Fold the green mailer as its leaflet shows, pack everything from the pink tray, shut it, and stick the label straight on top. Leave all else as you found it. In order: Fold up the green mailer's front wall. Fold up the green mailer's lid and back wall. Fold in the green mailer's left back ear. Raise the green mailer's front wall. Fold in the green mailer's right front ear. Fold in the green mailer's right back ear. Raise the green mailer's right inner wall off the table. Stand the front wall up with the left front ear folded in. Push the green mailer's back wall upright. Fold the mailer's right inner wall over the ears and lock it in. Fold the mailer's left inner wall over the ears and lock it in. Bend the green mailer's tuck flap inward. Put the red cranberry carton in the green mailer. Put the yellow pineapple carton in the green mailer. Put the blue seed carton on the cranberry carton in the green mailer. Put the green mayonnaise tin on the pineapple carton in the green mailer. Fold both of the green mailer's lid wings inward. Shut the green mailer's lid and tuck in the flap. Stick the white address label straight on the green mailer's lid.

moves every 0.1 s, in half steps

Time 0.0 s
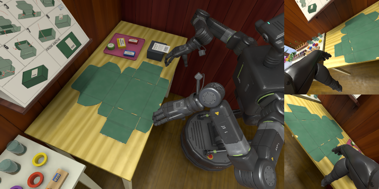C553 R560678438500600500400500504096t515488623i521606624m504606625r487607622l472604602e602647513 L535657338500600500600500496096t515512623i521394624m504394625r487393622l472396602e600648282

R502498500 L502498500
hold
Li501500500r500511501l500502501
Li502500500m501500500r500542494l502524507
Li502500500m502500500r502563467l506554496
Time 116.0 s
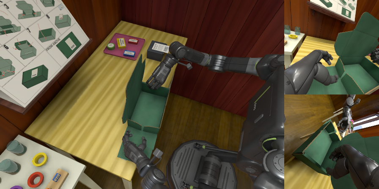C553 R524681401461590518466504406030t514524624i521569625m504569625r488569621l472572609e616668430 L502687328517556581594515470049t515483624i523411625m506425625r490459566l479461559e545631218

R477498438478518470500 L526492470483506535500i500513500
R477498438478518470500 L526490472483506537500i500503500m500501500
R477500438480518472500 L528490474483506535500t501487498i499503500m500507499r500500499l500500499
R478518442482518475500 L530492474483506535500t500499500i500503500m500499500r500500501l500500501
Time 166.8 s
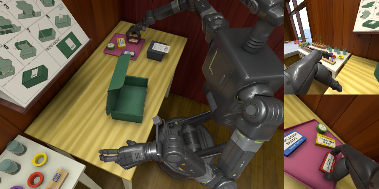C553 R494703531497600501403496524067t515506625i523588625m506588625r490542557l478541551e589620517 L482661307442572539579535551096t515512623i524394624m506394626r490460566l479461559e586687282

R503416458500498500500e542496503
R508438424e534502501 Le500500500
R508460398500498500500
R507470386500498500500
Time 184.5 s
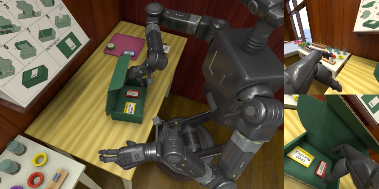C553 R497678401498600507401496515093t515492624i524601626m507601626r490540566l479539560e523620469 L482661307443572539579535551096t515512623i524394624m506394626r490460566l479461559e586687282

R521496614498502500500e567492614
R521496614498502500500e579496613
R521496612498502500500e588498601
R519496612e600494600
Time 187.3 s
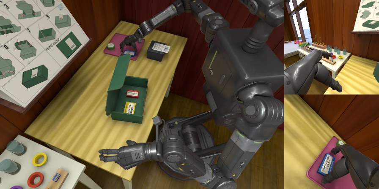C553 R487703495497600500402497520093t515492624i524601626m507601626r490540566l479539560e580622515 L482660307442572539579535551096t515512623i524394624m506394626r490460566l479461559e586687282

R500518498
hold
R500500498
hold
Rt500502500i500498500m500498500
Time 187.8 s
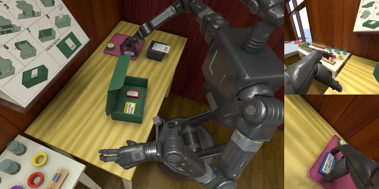C553 R487705495497600501402497520093t515492624i524601626m507601626r490540566l479539560e578622515 L482660307442572539579535551096t515512623i524394624m506394626r490460566l479461559e586687282

Rt500504500i500496500m500496500
Rt499504500i500496500
Rt499504500i500497500m500496500
Rt500504500i500497500m500496500
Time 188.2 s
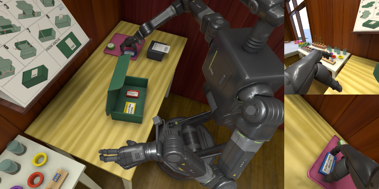C553 R487705495497600501402497520084t515497625i524596626m506597626r490540566l479539560e578622515 L482660307442572539579535551096t515512623i524394624m506394626r490460566l479461559e586687282

Rt500504500i500497500m500496500
Rt500504500i500497500m500496500
Rt500504500i500497500m500496500
Rt500499500i500501500m500495500
Rt500503501i500501500m500499500l500500499
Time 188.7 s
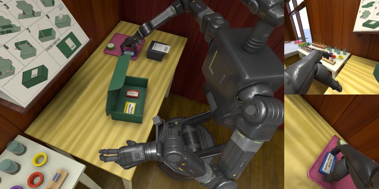C553 R487705495497600501402497520077t515500624i524593626m506591626r490540566l479539560e578622515 L482660307442572539579535551096t515512623i524394624m506394626r490460566l479461559e586687282

Rt500509500i500498500m500498499r500500498l500500498
Rt500514500i500495500m500497499r500500497l501500497
Rt500511500m500495499r500500497
Rt500511500i500493500m500492500r500500497l501500497
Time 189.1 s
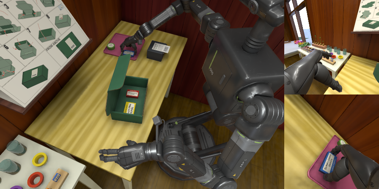C553 R487705495497600501402497520074t515503625i524593625m506593625r490540563l479539557e578622515 L482660307442572539579535551096t515512623i524394624m506394626r490460566l479461559e586687282

Rr500500497
Rr500500497l500500498
Ri499495501r500500497l500500498
hold
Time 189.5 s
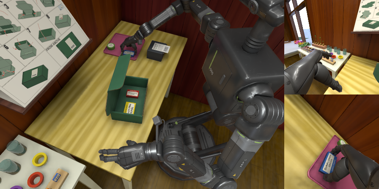C553 R487705495497600501402497520074t515503624i524592626m507591625r490540560l479539554e578622515 L482660307442572539579535551096t515512623i524394624m506394626r490460566l479461559e586687282

Rr500501497l500501498
R500498496
hold
R498498496r499501499l500501499
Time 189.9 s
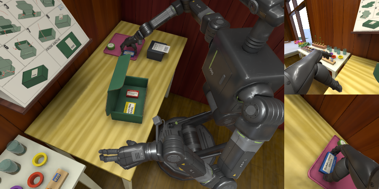C553 R487705495497600501402497520074t515503624i523592626m506591625r490541557l479540552e578622515 L482660307442572539579535551096t515512623i524394624m506394626r490460566l479461559e586687282

hold
hold
Rr500502499l500501499
R502476498
R502440496
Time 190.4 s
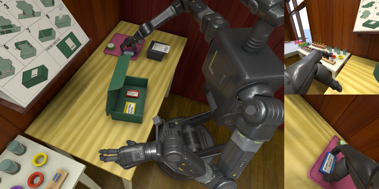C553 R487704495497600501402497520074t515503624i523592626m506591625r490543556l478542551e579622515 L482661307442572539579535551096t515512623i524394624m506394626r490460566l479461559e586687282

R506418478
R516424449
R524442422500498500500
R528458402
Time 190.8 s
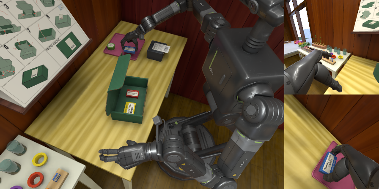C553 R490690486497600501402497520074t515503624i523592626m506591625r490543556l478542551e583620516 L482660307442572539578535551096t515512623i524394624m506394626r490460566l479461559e586687282

R528468394500498500500
R531474390500498500500
R533474392500496500500
R531472392e445494486
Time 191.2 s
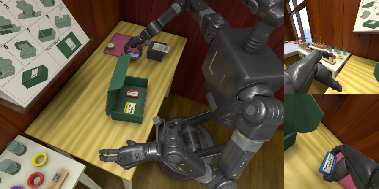C553 R496684464496600501402496518074t515503624i523592626m506591625r490543556l478542551e577620515 L482661307442572539579535551096t515512623i524394624m506394626r490460566l479461559e586687282

R529472392e431488481
R525474390500498500500e418492471
R517482389500498498500e401496456
R505486386500498498500e388494443
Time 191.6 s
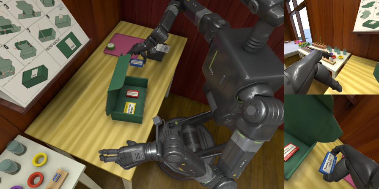C553 R501679445496600501402496517074t515503624i523592626m506591625r490543556l478542551e561619509 L482660307442572539578535551096t515512623i524394624m506394626r490460566l479461559e586687283

R491492387
R483496388500496500500
R479500390
R478506392e409502407
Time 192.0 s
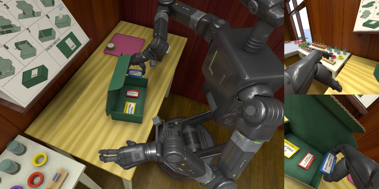C553 R499678419496600501401496515074t515503624i523592626m506591625r490543556l478542551e538619492 L482661307442572539579535551096t515512623i524394624m506394626r490460566l479461559e586687282

R483526412
R488552445500498500500
R494572475
R496578494
